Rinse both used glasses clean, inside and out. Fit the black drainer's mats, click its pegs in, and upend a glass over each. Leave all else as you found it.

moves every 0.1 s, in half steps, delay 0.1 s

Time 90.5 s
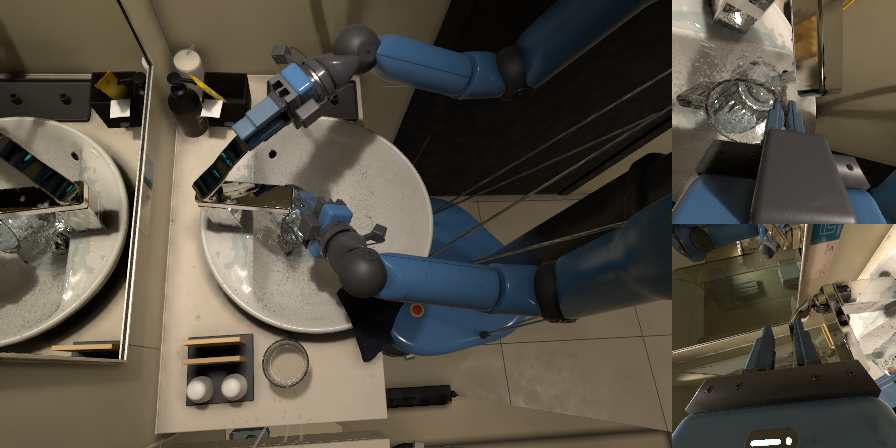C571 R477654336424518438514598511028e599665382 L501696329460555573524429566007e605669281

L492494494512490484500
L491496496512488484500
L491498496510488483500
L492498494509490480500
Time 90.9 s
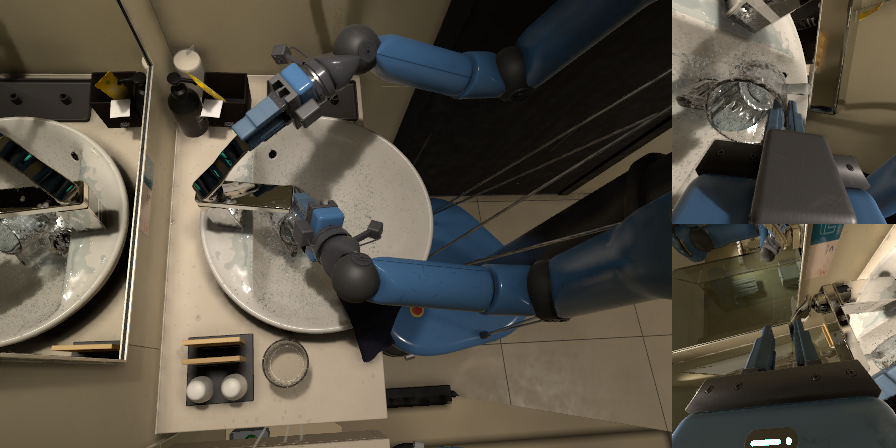C571 R477654336424518438514598511028e599665382 L499696328461553575508421560007e602669281

L493498492510490478500
L493498492509488480500
L494498490509488480500
L493496492510488478500
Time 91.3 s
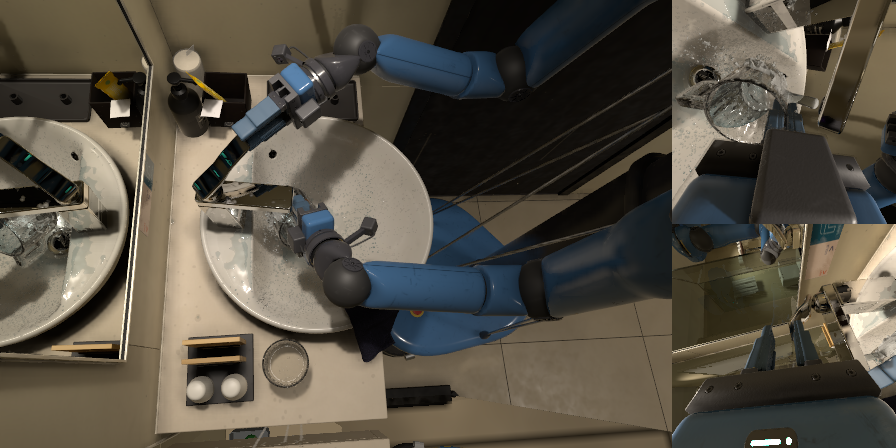C571 R477654336424518438514598511028e599665382 L498696327463554576490417555007e599669282

L492496494510488478500
L492496494508490479500
L492498494508490479500
L492500494509488477500
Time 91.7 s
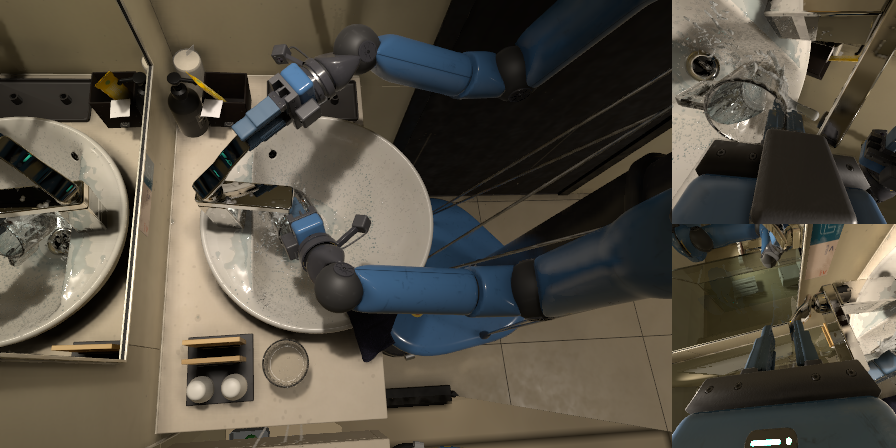C571 R477654336424518438514598511028e599665382 L496696325466555577471417547007e595669282

L492500494509488477500
L491502496509488477500
L489502495508488479500
L489502495508488479500
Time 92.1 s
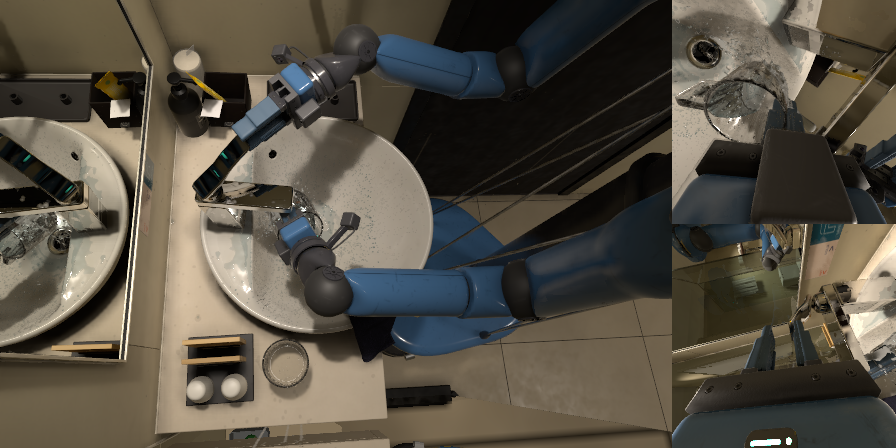C571 R477654336424518438514598511028e599665382 L493697324469556577453421538007e591669282

L489502495509488477500
L489502495509488477500
L491504496507488477500
L493504497507488477500
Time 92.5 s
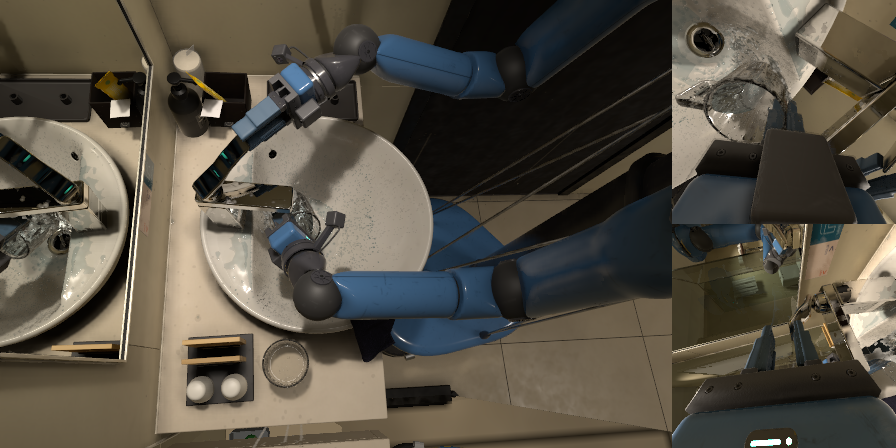C571 R477654336424518438514598511028e599665382 L491698323471556578439427530007e588669281

L493504497508488479500
L493502497507490481500
L497502496504494487500
hold
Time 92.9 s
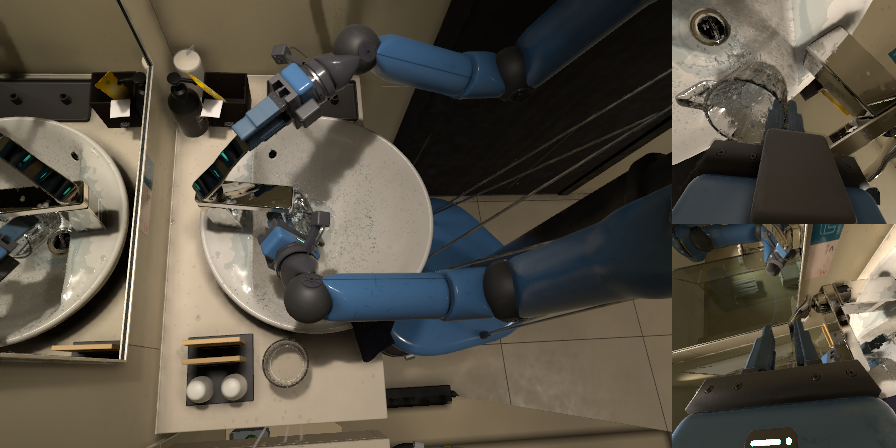C571 R477654336424518438514598511028e599665382 L489699323474557578424438520007e584668281

hold
L500496500
hold
L500496500501500498500
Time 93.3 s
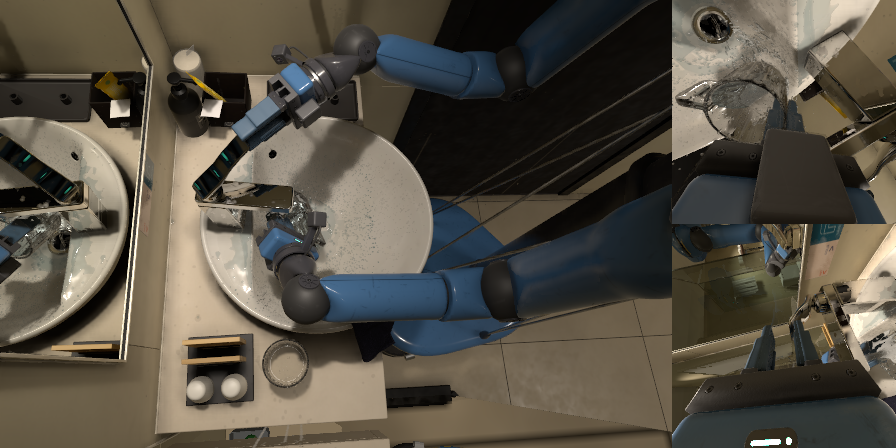C571 R477654336424518438514598511028e599665382 L489699322474557578424438520007e584668281

hold
L499500497502494490500
L496504494507490481500
L494506493509488477500
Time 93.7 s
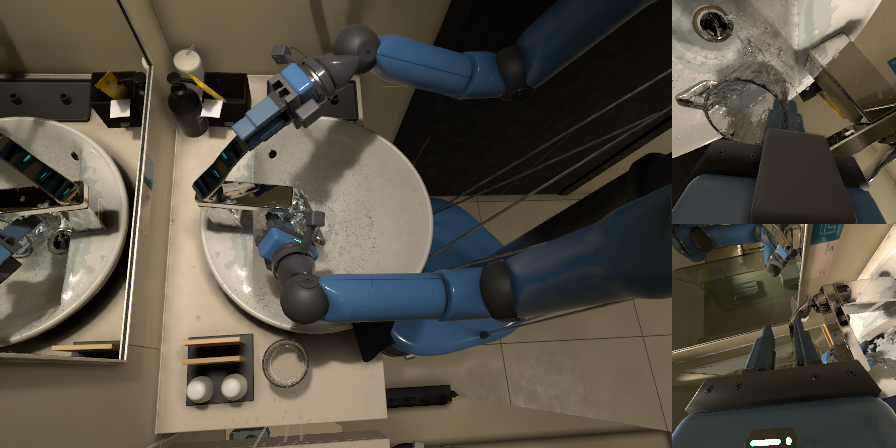C571 R477654336424518438514598511028e599665382 L489700322475557578420442517007e583668281

L494506493507486477500
L496506494505484476500
L497504492506482474500
L497504492508482475500
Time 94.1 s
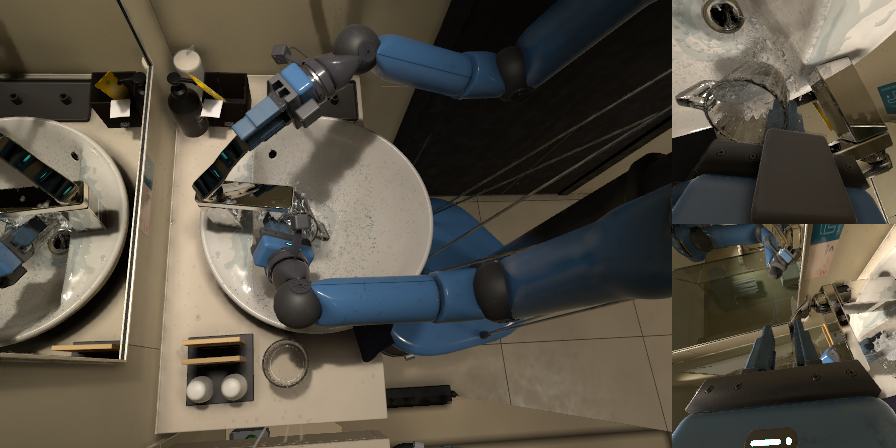C571 R477654336424518438514598511028e599665382 L487702321476558578410457504007e581668281

L497506492508484475500
L497508492508484475500
L497506492507484477500
L499506493507484477500
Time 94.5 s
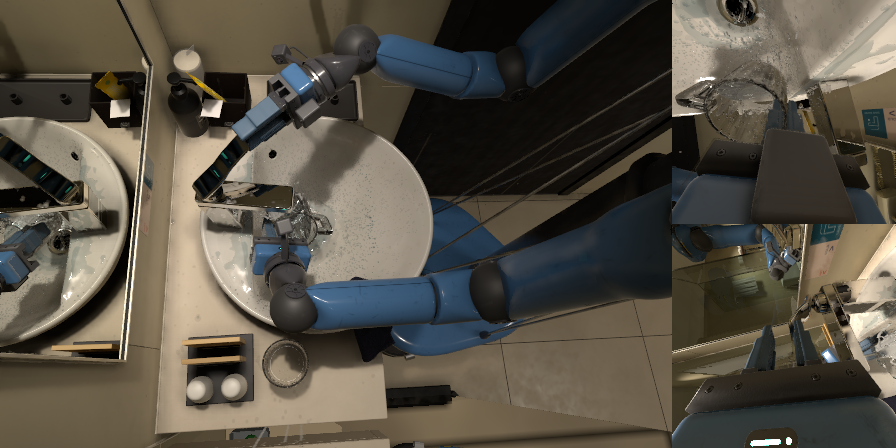C571 R477654336424518438514598511028e599665382 L486704319477558578404475491007e579668280

L502506492508484475500
L502506492508482475500
L501506494506482474500
L501508494506484474500
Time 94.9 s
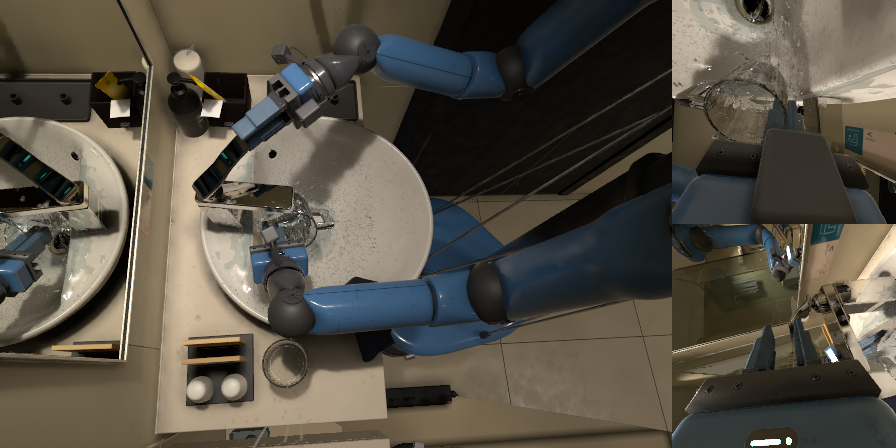C571 R477654336424518438514598511028e599665382 L486705318478559578403492479007e579668280

L501508494508484475500
L503506493508482475500
L503506493507482477500
L503506493507484477500
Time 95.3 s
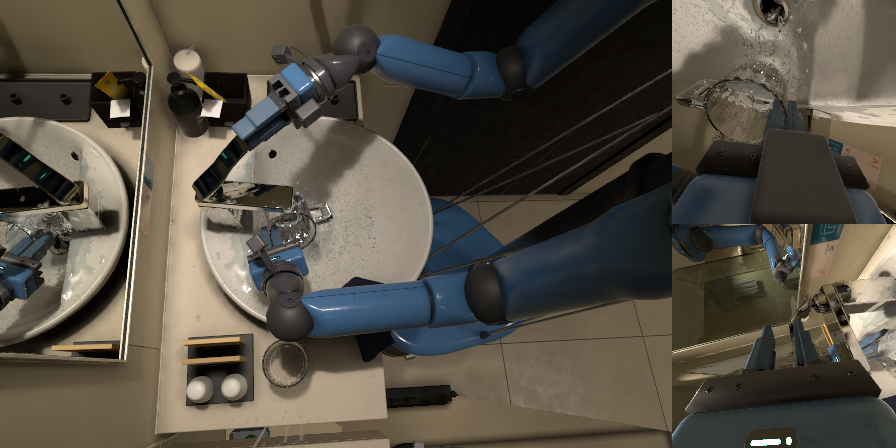C571 R477654336424518438514598511028e599665382 L486708316479559578407511466007e578667280

L505506494508484475500
L505506494506484474500
L504506495506484474500
L504504495506486478500
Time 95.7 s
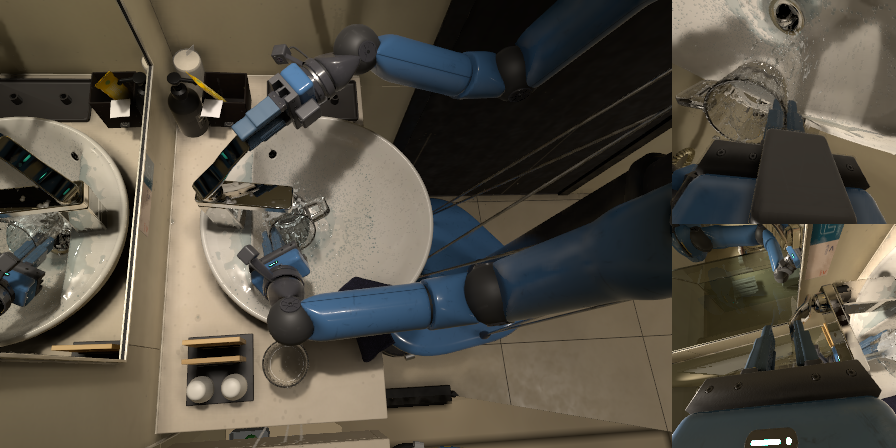C571 R477654336424518438514598511028e599665382 L487710315480560577417532454007e578667279

L506502496505488485500
hold
L502498501
L500498500503500499500
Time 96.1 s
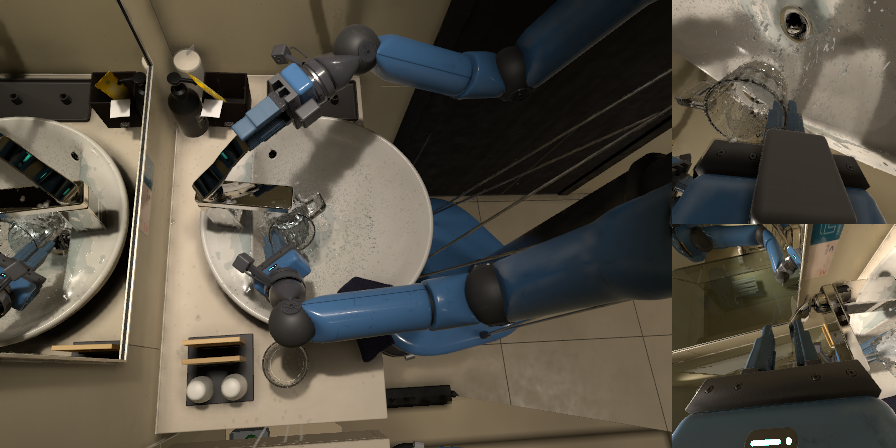C571 R477654336424518438514598511028e599665382 L488711314480560577424540449007e578667279

hold
hold
R502500501
R504518502
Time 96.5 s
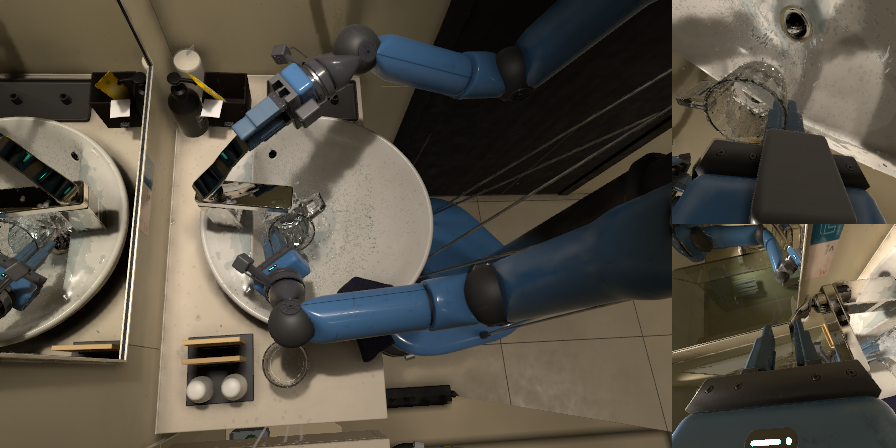C571 R477654336424518438514598511028e599665382 L488711314480560577424540449007e578667279

R506540505 L502496501
R508554506
R508558506 L504496502502500501500
R507560503 L507486508503502512500
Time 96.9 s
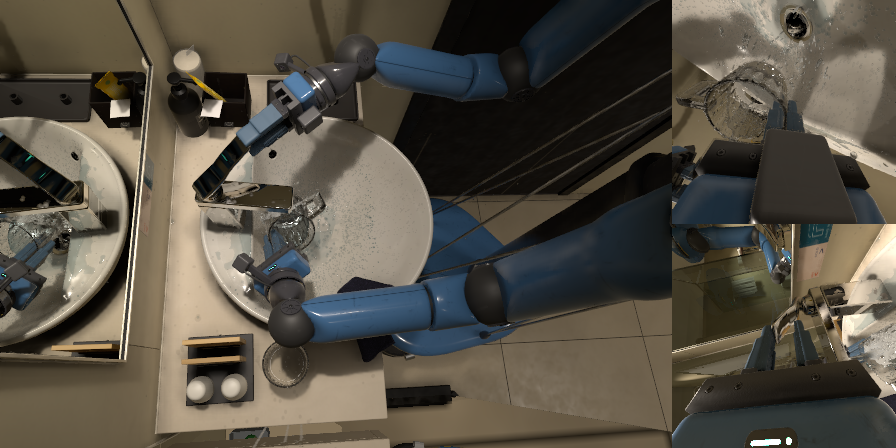C571 R479662337424517438513599511029e602666383 L488711314480560577424540449007e578667279

R505552503 L515474516505502527500
R504530502 L525460527508502544500
L535446539511504561500
R502502501 L541438544511506570500
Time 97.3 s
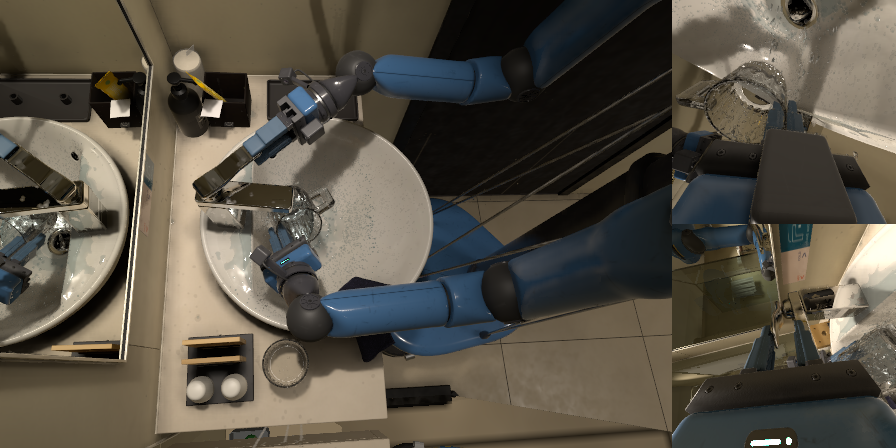C571 R479670337424516438512599510030e604666383 L492705319467551580415520452007e593669281

R502492501 L541434544512506572500
R502486501 L538438536509502573500
R500482500 L536444526505498573500
R500486500 L531448515500492573500
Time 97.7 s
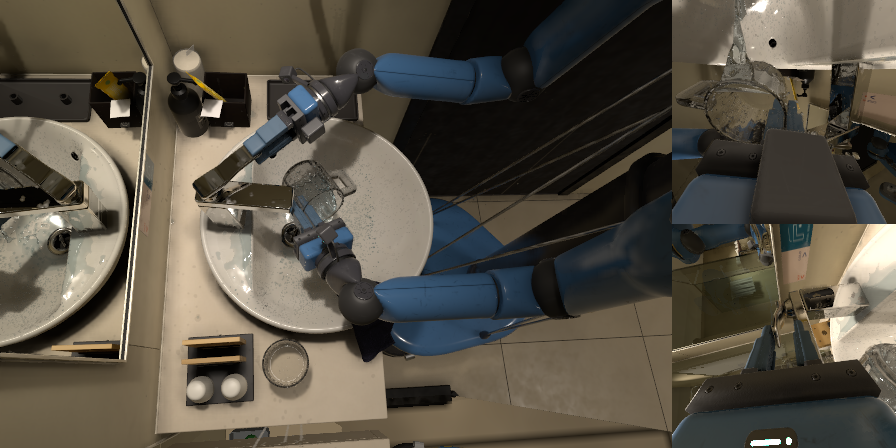C571 R480668338424517438514598511028e603666383 L500691328448521582416474453007e612667282

L528452507499488572500
L527456504499488572500
L526458501498486570500
R500500500 L521466501499488557500
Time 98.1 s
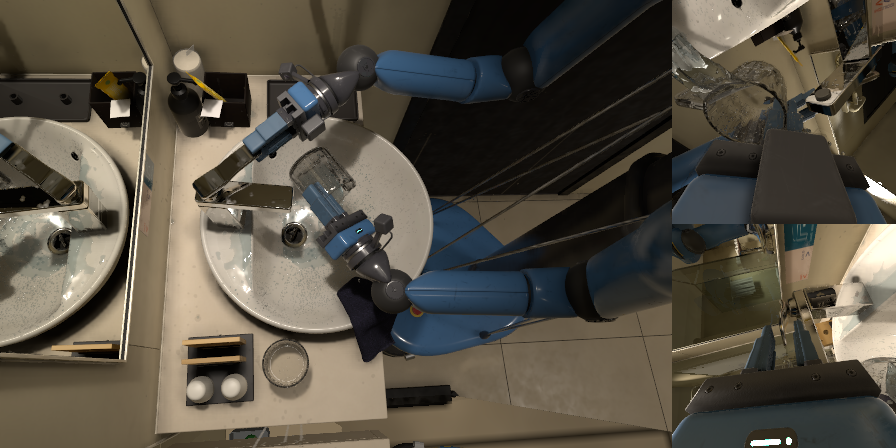C571 R480667338424518438514598511028e603666383 L506681329437490577446434448007e621665280

L517474501500490542500
L509484500499494526500
hold
L501496498
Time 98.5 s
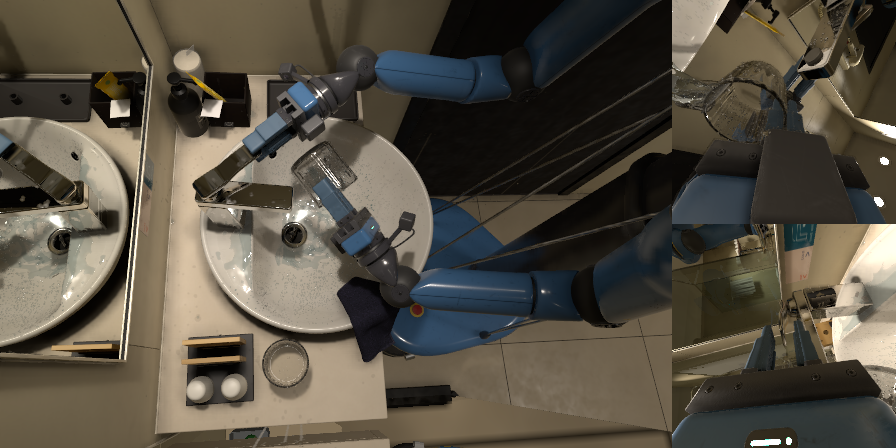C571 R480667338424518438514598511028e603666383 L509677330437475573470421446007e621665279

hold
L500496500502500501500
hold
hold
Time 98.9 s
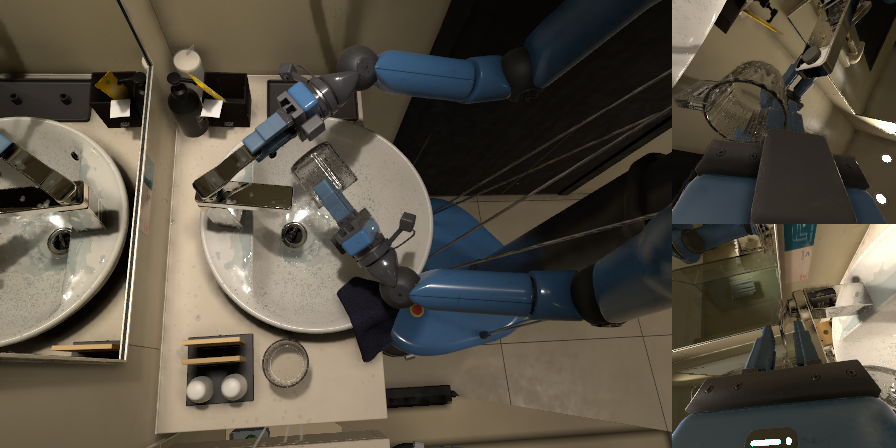C571 R480667338424518438514598511028e603666383 L509677329437474573470421446007e621665279

hold
hold
hold
hold
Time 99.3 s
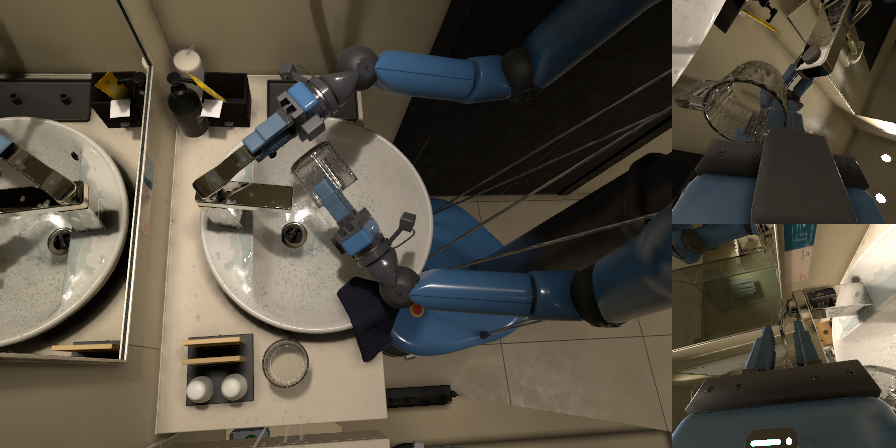C571 R480667338424518438514598511028e603666383 L509677329437474573470421446007e621665279

hold
hold
hold
L506500501493518506500
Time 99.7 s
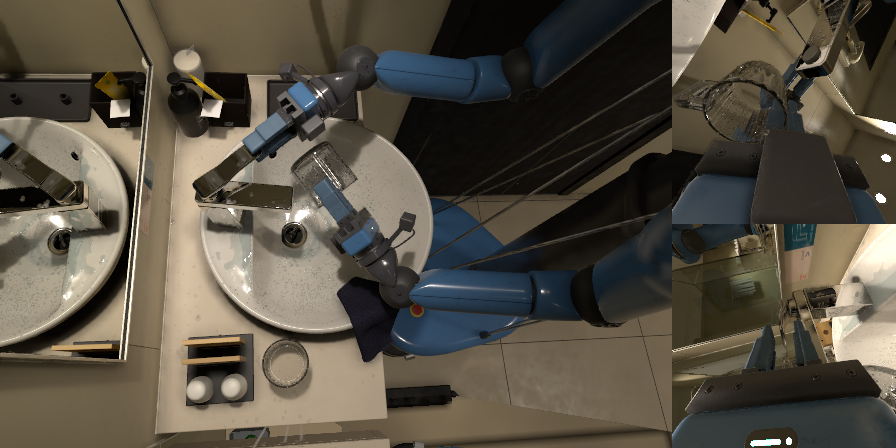C571 R480667338424518438514598511028e603666383 L509677329437474573470421446007e621665279

L511504496482538509500
L510506478465550508500
L510508456451554505500
L503504419438534499500
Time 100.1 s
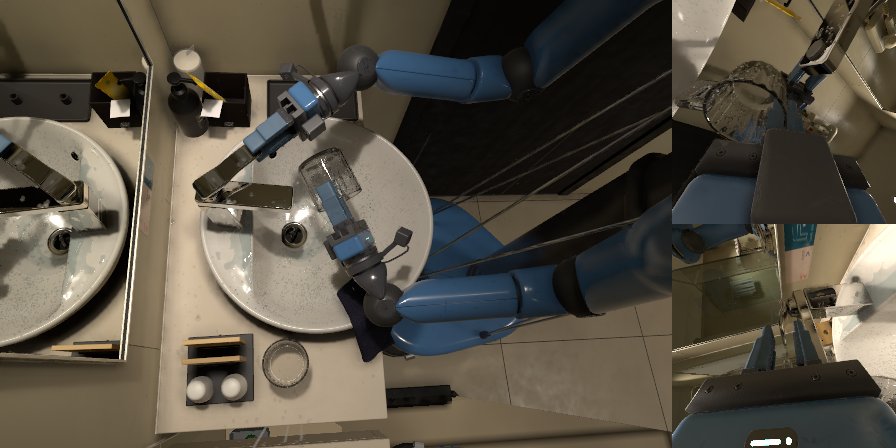C571 R480667338424518438514598511028e603666383 L512678326463488592462411473007e608668284

L495496389432508494500
L490486373435482491500
L486478371440466491500
L485480369441456489500
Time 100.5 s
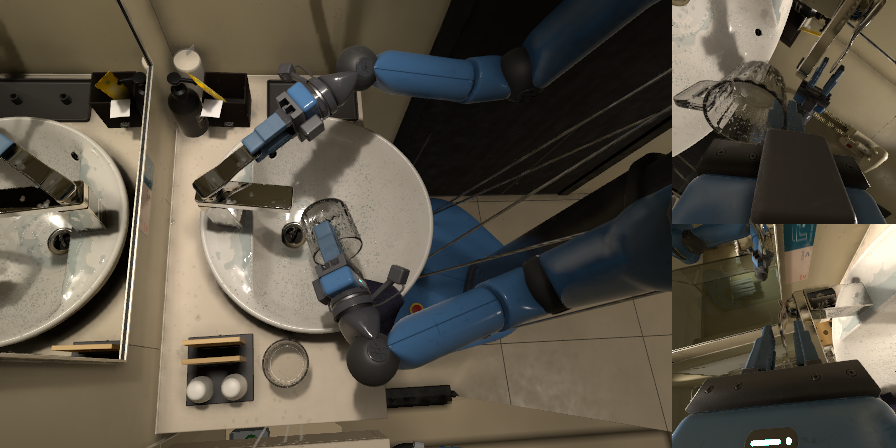C571 R479667337424518438514598511028e603666383 L510677306467530590457411514007e603669285

L486488367442450486500
L491500370448448480500
L499508376453448473500
L507520388459446469500
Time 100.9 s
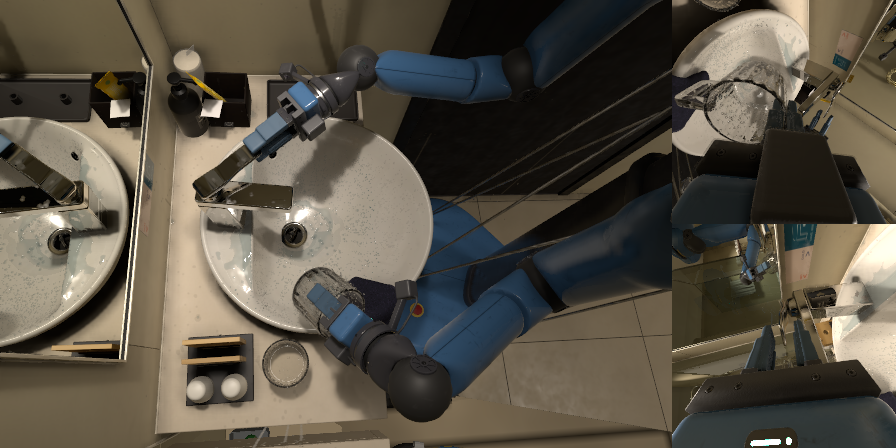C571 R480667338424518438514598511028e603666383 L508676274447571547435431532007e599669284

L514532400467446467500
L522540413473448463500
L524546423477450460500
L524554432481452460500
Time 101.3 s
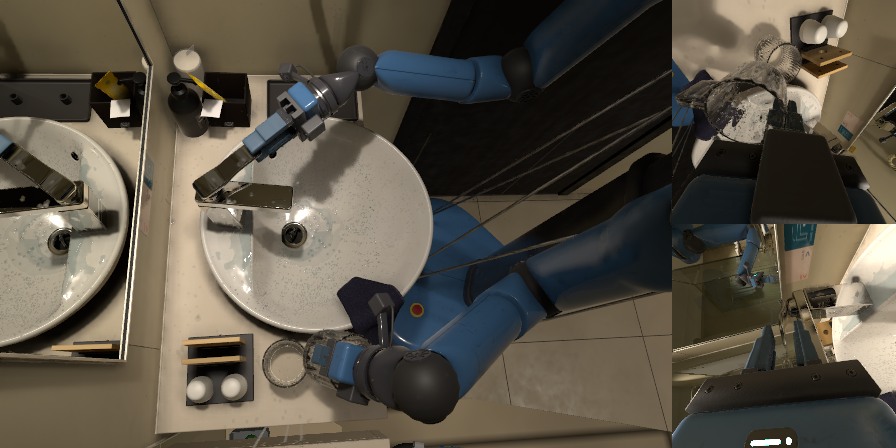C571 R480667337424518438514598511028e603666383 L511682255456589513413454518007e597669283

L520564439486458460500
L509574458494474462500
L498582477505488467500
L494580490509496471500
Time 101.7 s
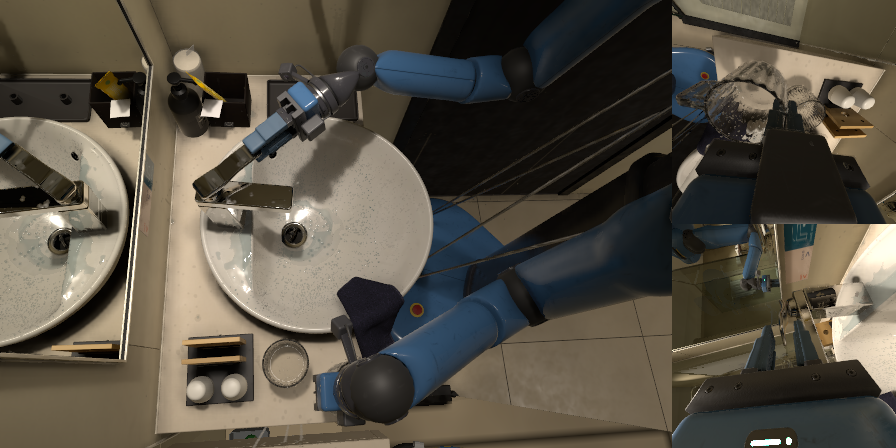C571 R480667338424518438514598511028e603666383 L515696242483598494402483494007e591669279

L495570496509498476500
L498548499506500487500
L500528500
L502512501
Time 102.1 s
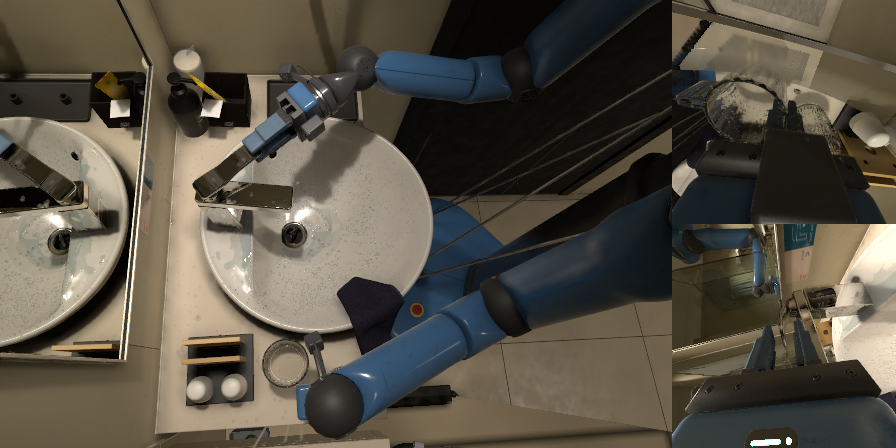C571 R479667337424518438514598511028e603666383 L513713240500600501400500491007e584668276

hold
hold
L500498500501500498500
hold
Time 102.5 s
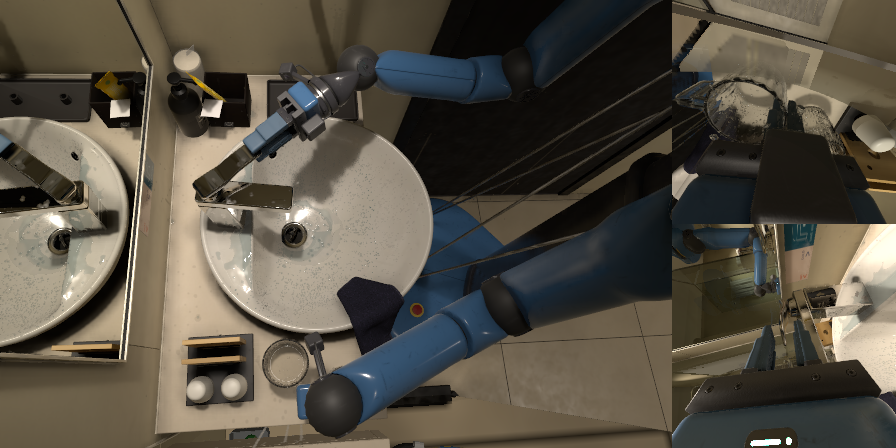C571 R480667338424518438514598511028e603666383 L514714241500600500400500492007e584668276

hold
L502500501498500499515
hold
L502498501500500500500
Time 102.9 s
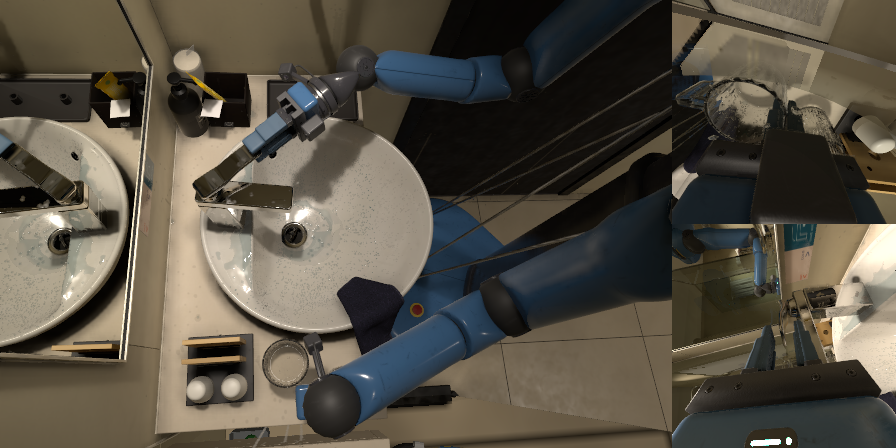C571 R480667338424518438514598511028e603666383 L513714241501600500400501491007e584668276

hold
hold
L500500500
R504498502 L500496500
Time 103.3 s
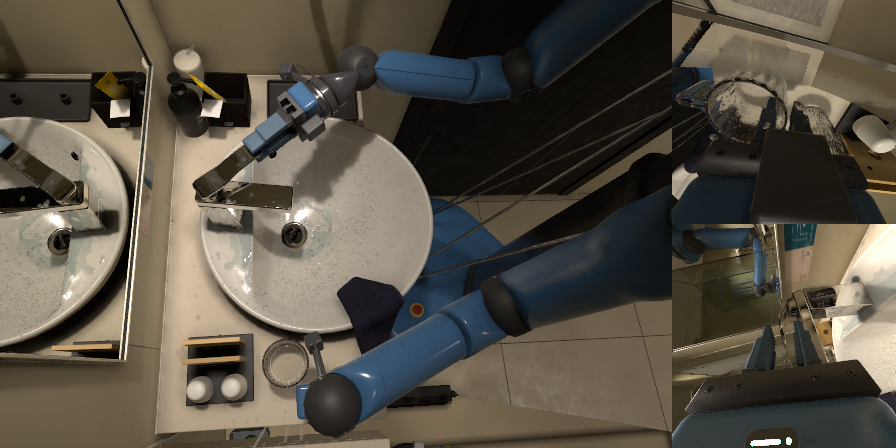C571 R480667337424518438514598511028e603666383 L514714241500600500400500491022e584668276

R517494515 L500480500498500504500
R534492527498500499500 L498460499496500509500
R541494531492506489500 L498440499494502513500
R539496525480512477500 L495434502492506512500
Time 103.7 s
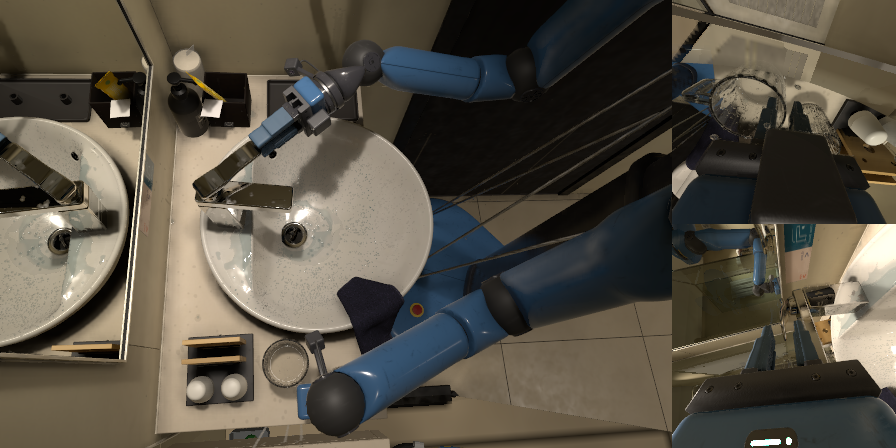C571 R484666341424518438515598509028e609668384 L513708240496600498400496492022e585668277

R531504515466520459500 L479452503490518513500
R521512503457528446500 L459474507488532512500
R517514497452530442500 L438488510483550512500
R517516497449532440500 L422490514480562515500
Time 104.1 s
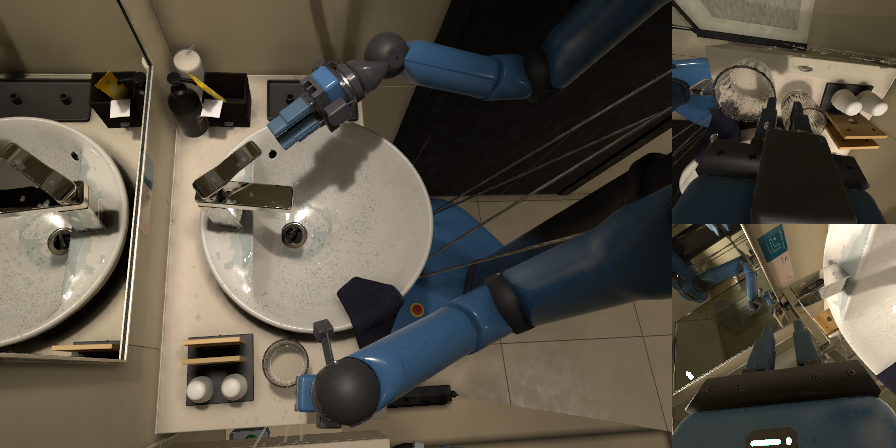C571 R491667344421528445545587479028e615668384 L507698242485599491402486511022e583668277

R519514498449534440500 L415490519478570514500
R521514497450534438500 L412486522478576509500
R521514497448536437500 L413484525480576504500
R522514495450540438500 L416482528484574497500
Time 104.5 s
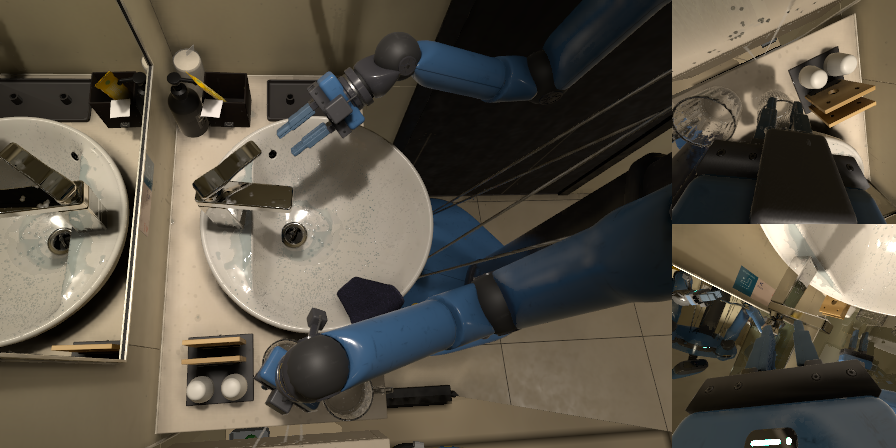C571 R495670344424542451565550443028e615668384 L490697245473595487419485557022e578667276

R521514492451542439500 L424478528487570490500
R520512494451542439500 L434476526493566483500
R523512493453542440500 L444474524494562480500
R524512491455544441500 L451472523495556478500
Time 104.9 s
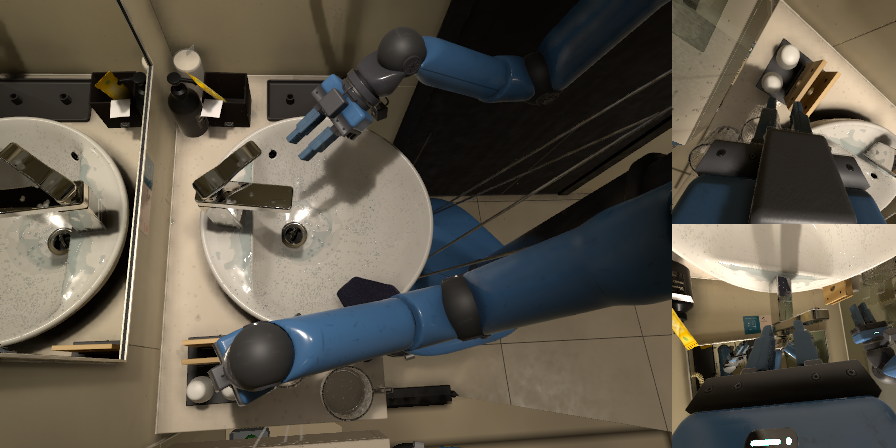C571 R500674342434560455548487413028e611668383 L472691252476597494465497594022e557660273

R524510491457544442500 L464476520497542483500
R524510491459542443500 L476484513499528488500
R524508491461540446500 L488492506499516493500
R524508491463540447500
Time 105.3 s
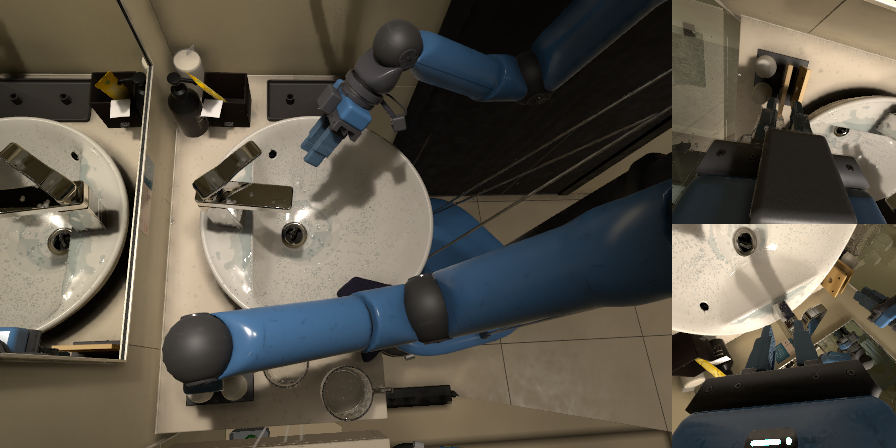C571 R505676340448572453504447415028e607667382 L464687256486599497494502600022e546654272

R522508491466540446500
R520506490465540448500
R522506491467538449500
R520506490469538450500
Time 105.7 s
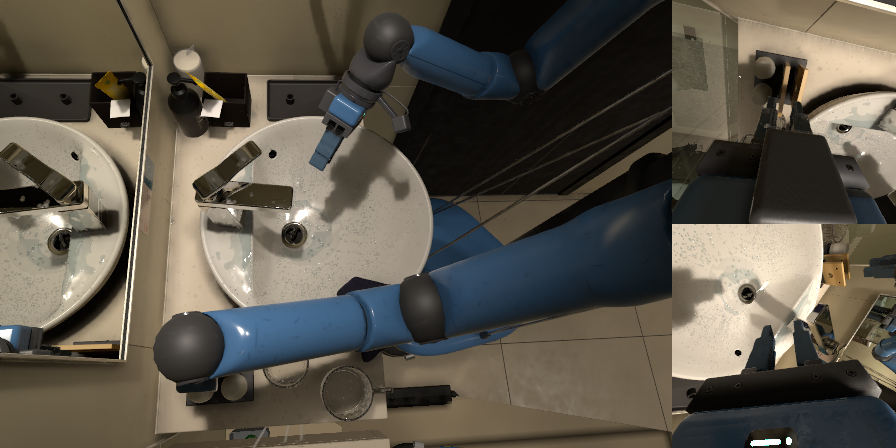C571 R510678338463576447457435438028e603666382 L464687256487599497495502600022e546654272

R519506489470536450500
R520504490470536452500
R520504492470536452500
R518504491471534453500
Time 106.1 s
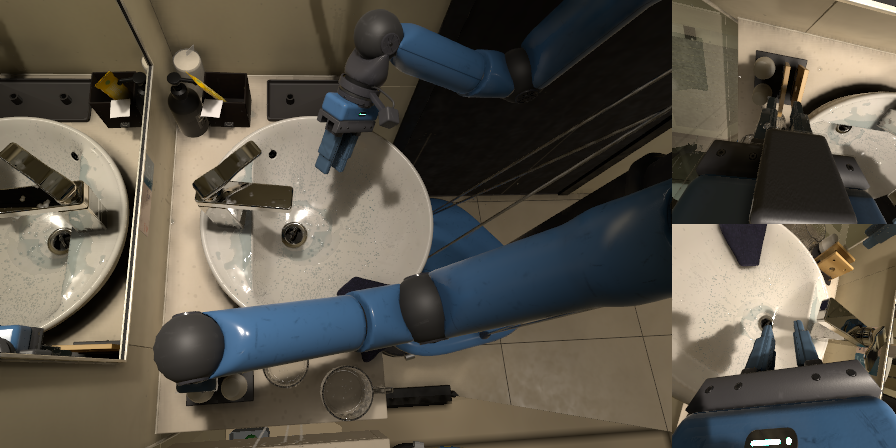C571 R514679336475574438420448469028e602666382 L464687256487599497495502600022e546654272

R515502492477528460500
R512502493483522470500
R506500496490514484500
hold
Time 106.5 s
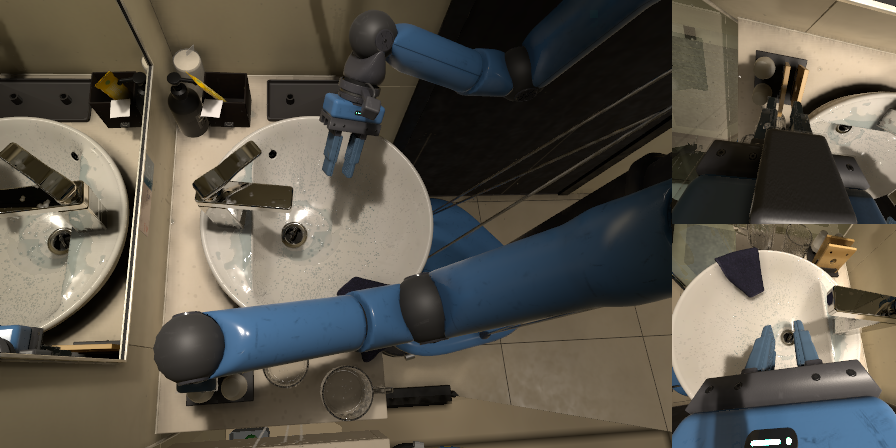C571 R517680334482570431406467492028e603666383 L464687256487599497494502600022e547654272

hold
R500500500500500500500
hold
L500506500502500496500
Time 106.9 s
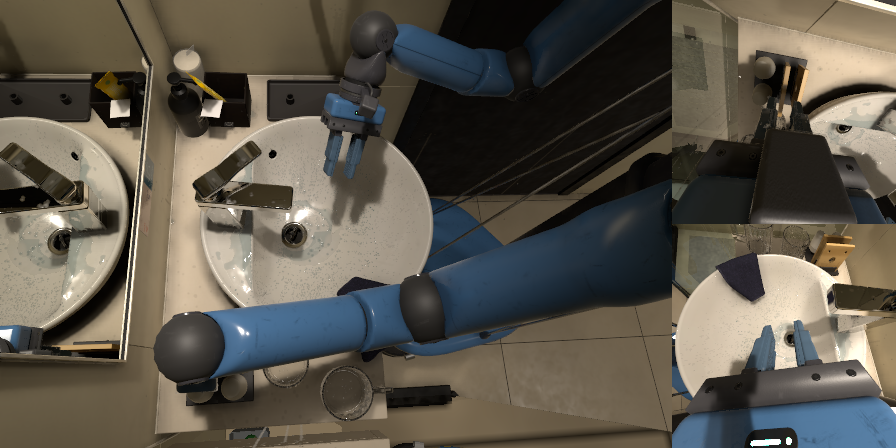C571 R517680334482569430405470495028e603666383 L464687256487599497494502600022e547654272

L500520500501500489500
L500536500501498485500
L500550500501498483500
L500556500501500485500
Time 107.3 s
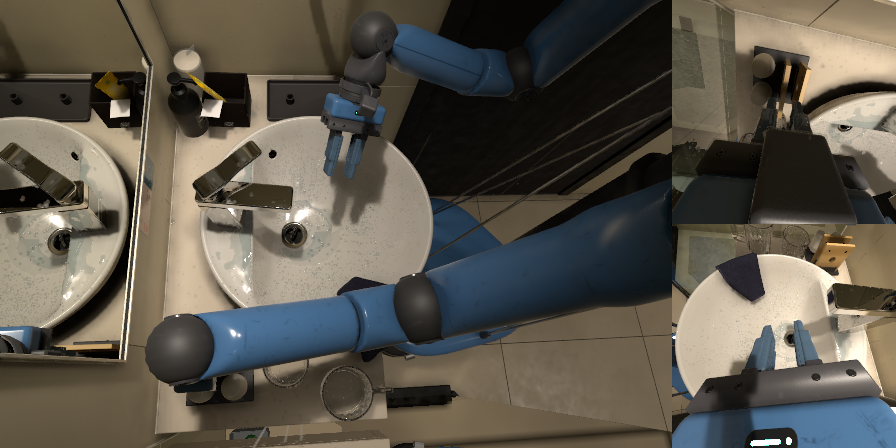C571 R517680334482569430405469495028e603666383 L464693256495600498494502600022e543652271

L500552500
L500544500
L503538499
L503526499
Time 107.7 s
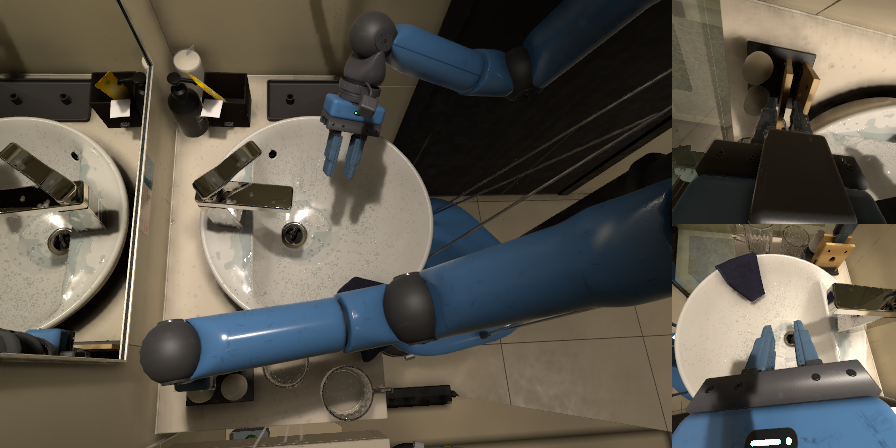C571 R517680334482569430405469495028e603666383 L464703256501600498494502600022e542651272

L500512500
hold
hold
hold
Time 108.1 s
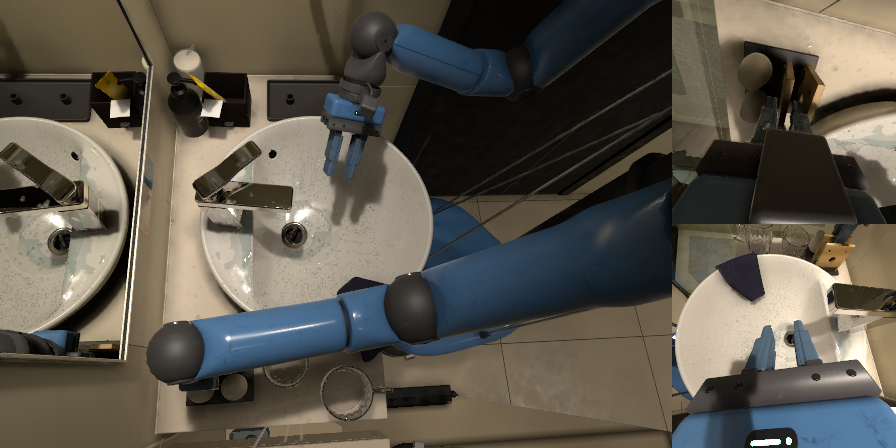C571 R517680334482569430405469495028e603666383 L464707256501600498494502600022e543652272

hold
L500498500500500500478
hold
hold
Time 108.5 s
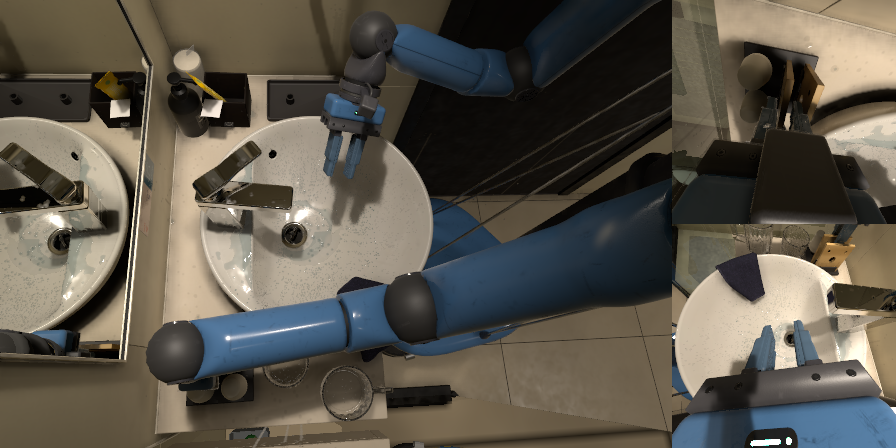C571 R517680334482569430405469495028e603666383 L464707256500600498494502600022e542652272

hold
hold
hold
L502490501
